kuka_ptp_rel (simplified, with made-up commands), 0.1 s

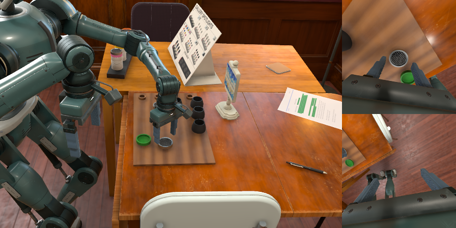R joints 109 67 -83 107 -75 111 -137, 400 -331 319, 1 0 -100, 0 -100 0, 110. L joints 74 13 -84 72 74 -87 22, 520 35 57, 0 0 -100, -59 -81 0, 67. Torso joints 339. Base. Camera 693 -911 838, -13 80 -58, 98 20 5

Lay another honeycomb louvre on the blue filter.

; hold
